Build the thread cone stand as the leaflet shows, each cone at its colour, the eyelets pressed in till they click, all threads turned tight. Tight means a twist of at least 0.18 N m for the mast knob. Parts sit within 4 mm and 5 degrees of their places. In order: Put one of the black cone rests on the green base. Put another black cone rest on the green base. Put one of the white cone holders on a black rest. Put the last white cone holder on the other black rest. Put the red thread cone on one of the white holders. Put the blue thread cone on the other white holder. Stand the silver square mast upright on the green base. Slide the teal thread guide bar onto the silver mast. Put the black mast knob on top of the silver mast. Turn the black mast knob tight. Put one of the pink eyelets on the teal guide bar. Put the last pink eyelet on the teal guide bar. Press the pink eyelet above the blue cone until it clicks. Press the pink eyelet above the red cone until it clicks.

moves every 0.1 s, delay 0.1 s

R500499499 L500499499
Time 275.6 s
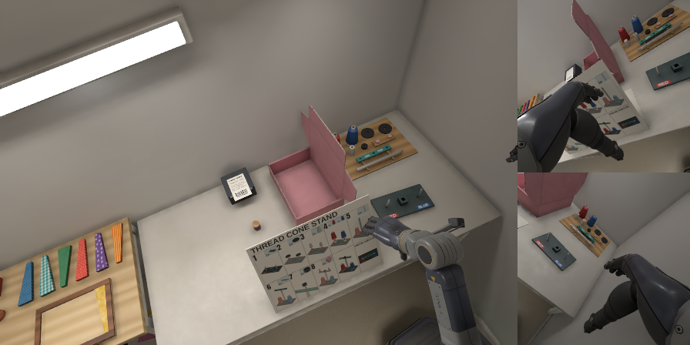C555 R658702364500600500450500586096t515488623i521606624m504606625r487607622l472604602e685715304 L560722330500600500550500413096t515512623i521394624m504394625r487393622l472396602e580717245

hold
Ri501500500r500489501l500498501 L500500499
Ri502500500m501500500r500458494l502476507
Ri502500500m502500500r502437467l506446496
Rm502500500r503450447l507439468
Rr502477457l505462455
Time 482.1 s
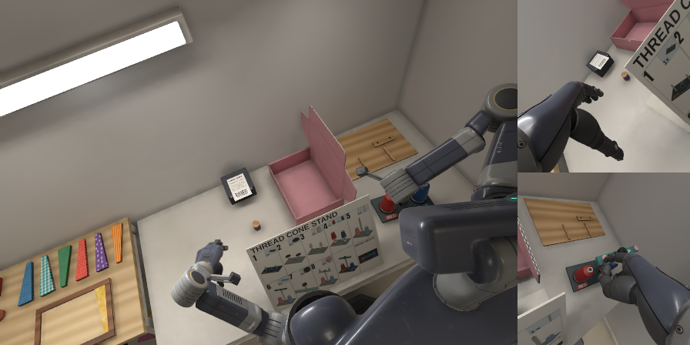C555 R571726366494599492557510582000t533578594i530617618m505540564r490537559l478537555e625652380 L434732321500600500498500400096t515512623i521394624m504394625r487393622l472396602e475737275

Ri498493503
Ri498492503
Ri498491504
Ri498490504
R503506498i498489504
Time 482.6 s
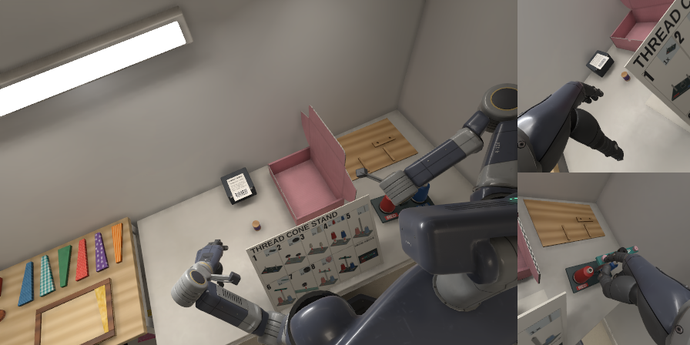C555 R571726366494600493557509582000t533578594i530617618m505540564r490537559l478537555e624652380 L434732321500600500498500400096t515512623i521394624m504394625r487393622l472396602e475737275

R503502500i497488504
R504498501i497488505
R506497501i498488504
R507498500i499488504e518508495
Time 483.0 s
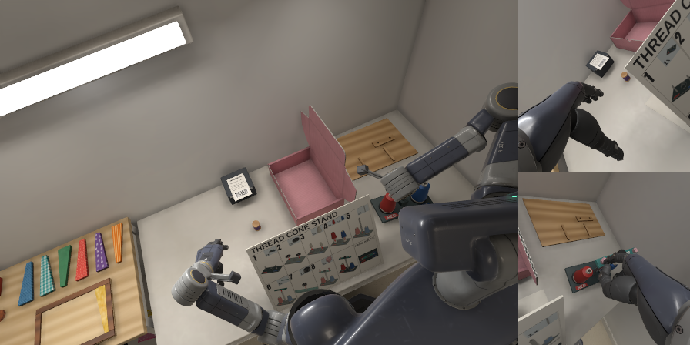C555 R572725367494599490557512581000t533578594i528609621m505540564r490537559l478537555e627652379 L435732322500600500498500400096t515512623i521394624m504394625r487393622l472396602e475737275

R506498499i499489503
R505498499i499492502
R503497499e507504497
R501495499i499497501e505507499
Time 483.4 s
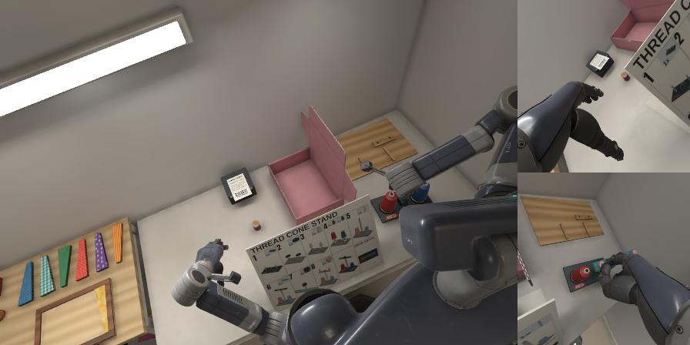C555 R574724367493599488557513581000t533578594i527599624m505540564r490537559l478537555e631653378 L435731321500600500498500400096t515512623i521394624m504394625r487393622l472396602e475737275

R501491500i501507499e503509499
R501489499i502510498e504507500
R501488498i502511497
R501486497
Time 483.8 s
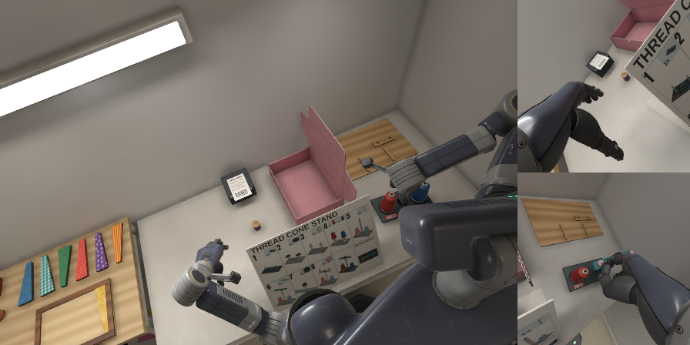C555 R574720367493599488557514581000t533578594i528605623m505540564r490537559l478537555e633656378 L435731322500600500498500400096t515512623i521394624m504394625r487393622l472396602e475738275

R504482492e503500499
R508479485e504506500
R509484483e501501499
R505493489
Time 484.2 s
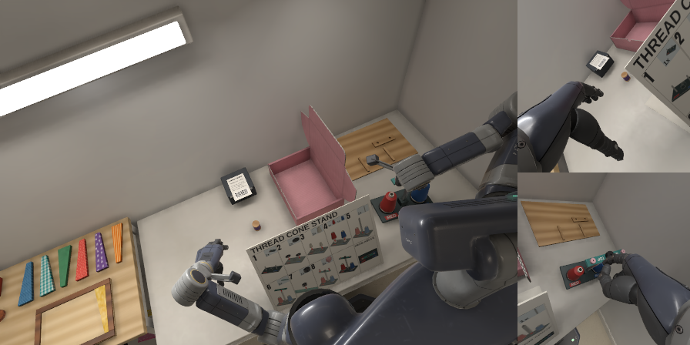C555 R576712363493599488557514581000t533578594i529610621m505540564r490537559l478537555e634656377 L435731322500600500498500400096t515512623i521394624m504394625r487393622l472396602e475737275

R502499496
hold
hold
hold
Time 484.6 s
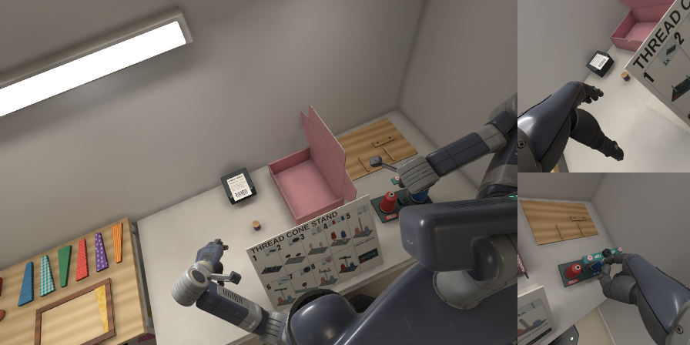C555 R577712362493599488557514581000t533578594i529610621m505540564r490537559l478537555e634656377 L435731322500600500498500400096t515512623i521394624m504394625r487393622l472396602e475737275

R507499505501497500500
R514498512501493500500
R524497521502489500500e546520473
R533497529503485500500
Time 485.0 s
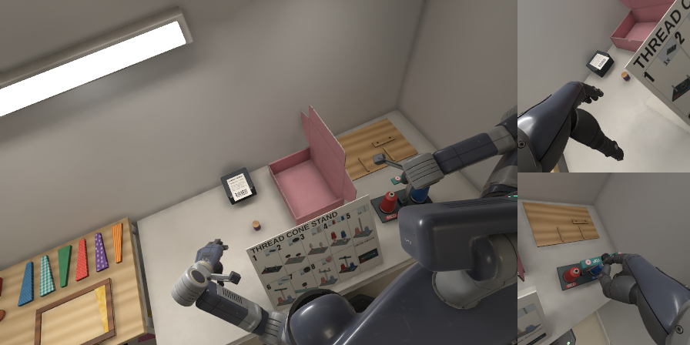C555 R580711366494599488551513585000t533578594i529610621m505540564r490537559l478537555e640657374 L434732321500600500498500400096t515512623i521394624m504394625r487393622l472396602e475737275

R538497534503483500500
R540496536504482499500
R540496537505481499500e540519435
R539496537505481499500e528519440
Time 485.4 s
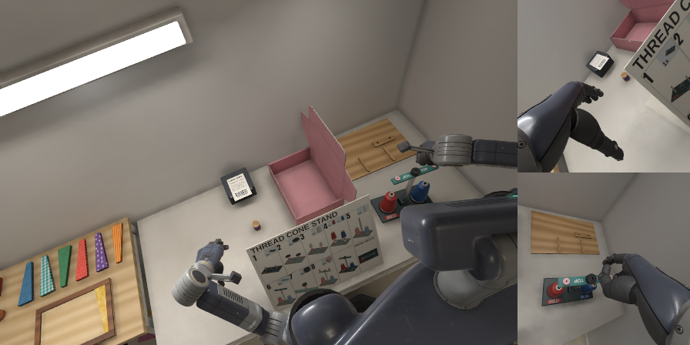C555 R598710384497600492524509597000t533578594i529610621m505540564r490537559l478537555e669669345 L435731321500600500498500400096t515512623i521394624m504394625r487393622l472396602e475737275

R539496537504481499500e518520450
R539497537504481500500e511518459
R539497536504482500500
R536497533504484500500
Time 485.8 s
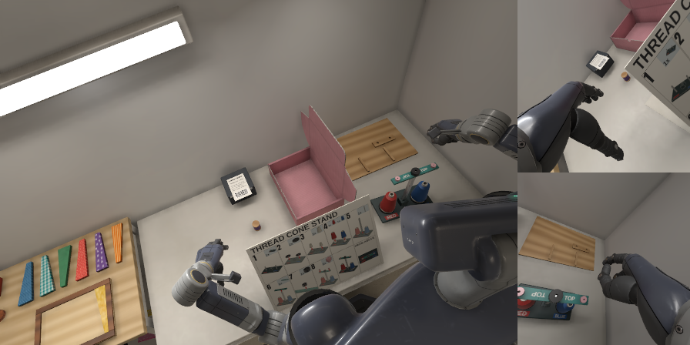C555 R613709398499600496500504600000t533578594i529610621m505540564r490537559l478537555e674675330 L435731322500600500498500400096t515512623i521394624m504394625r487393622l472396602e476737274

R527498525504487500500
R517499516503491499500
R508499507
R502499501
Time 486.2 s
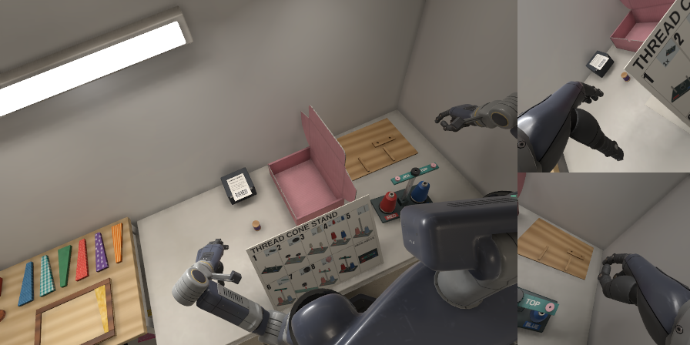C555 R623708409500600500483500599000t533578594i529610621m505540564r490537559l478537555e675680325 L435731322500600500498500400096t515512623i521394624m504394625r487393622l472396602e475737275

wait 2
R500500499
hold
Rt499494508i499500501m500499504r500500501
Rt497472524i496498501m500500523r500496511l501498504
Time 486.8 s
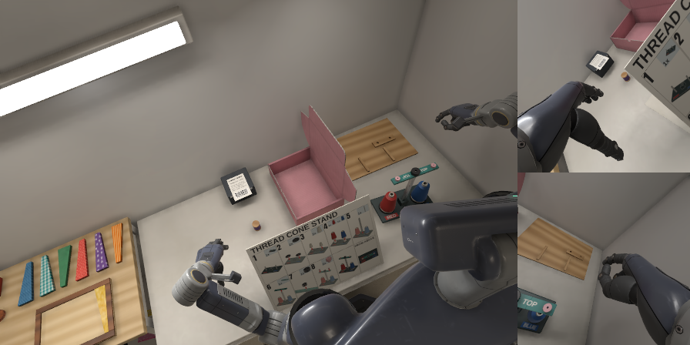C555 R623708409500600500483500599000t533578595i529610621m505540564r490537559l478537555e675680325 L435731322500600500498500400096t515512623i521394624m504394625r487393622l472396602e475737275

Rt491443531i494496502m499526552r499507543l501498528
Rt487428522i494496502m499559554r497541561l498522550
Rt486439506m499557534r497569548l492561544
Rt490461496m500537509r499557520l493563520
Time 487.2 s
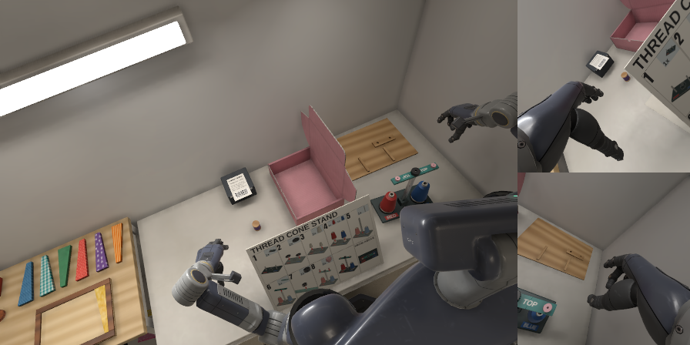C555 R623708409500600500483500599062t523515628i522607624m504577623r488557615l477544597e675680325 L435731322500600500498500400096t515512623i521394624m504394625r487393622l472396602e475737275

Rm500519500r501529501l497545497
Rr500513498l500516495
hold
Rl500503498
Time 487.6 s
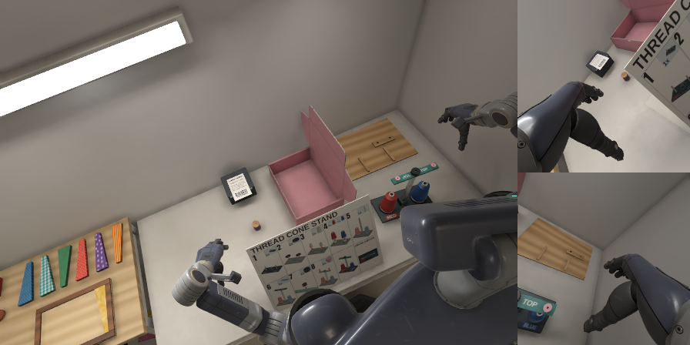C555 R623708409500600500483500599096t516488623i521606624m504606625r488604623l472602603e675680325 L435731322500600500498500400096t515512623i521394624m504394625r487393622l472396602e475737275

hold
hold
hold
hold
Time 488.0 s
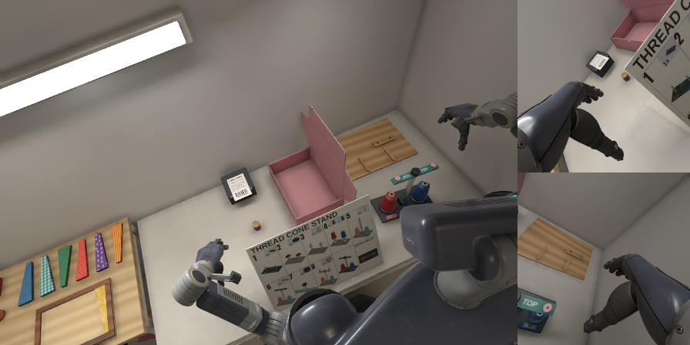C555 R623708409500600500483500599096t516488623i521606624m504606625r487607622l472601604e675680325 L435731322500600500498500400096t515512623i521394624m504394625r487393622l472396602e475737275

hold
hold
hold
hold
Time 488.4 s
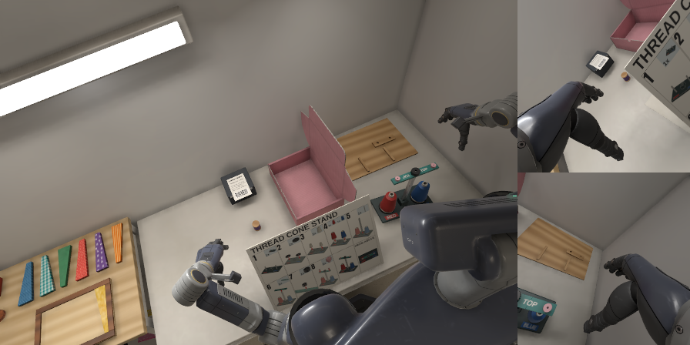C555 R623708409500600500483500599096t516488623i521606624m504606625r487607622l472601604e675680325 L435731322500600500498500400096t515512623i521394624m504394625r487393622l472396602e475737275

done
